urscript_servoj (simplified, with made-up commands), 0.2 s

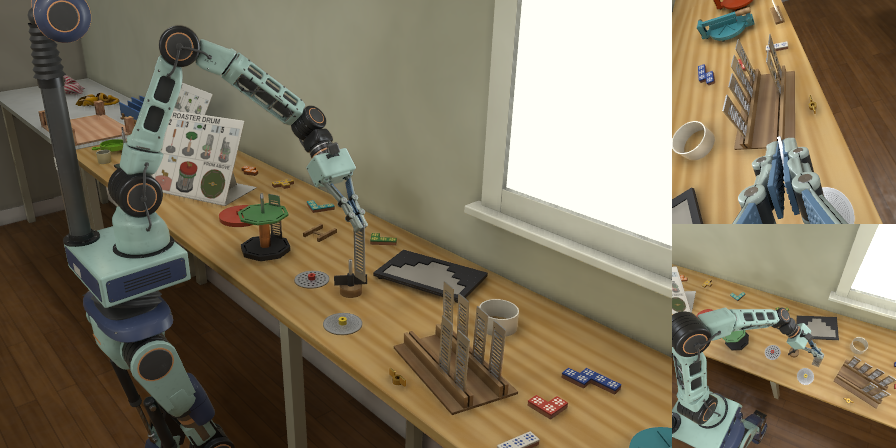R joints 5 19 -22 113 126 -43 106, 420 -374 1135, -2 -71 -70, -100 3 0, 2. Torso joints 428. Base. Camera -503 -1536 1809, 54 73 -42, 80 -60 -2
servoj([0.0845, 0.3383, -0.3891, 1.9646, 2.1950, -0.7517, 1.8517])
rq_move(252)
set_torso([0.428])
set_base([0.000, 0.000, 0.0000])

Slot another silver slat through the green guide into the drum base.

servoj([-0.0066, 0.2574, -0.3542, 2.0415, 2.1834, -0.8275, 1.9048])
rq_move(255)
set_base([0.000, 0.000, 0.0001])
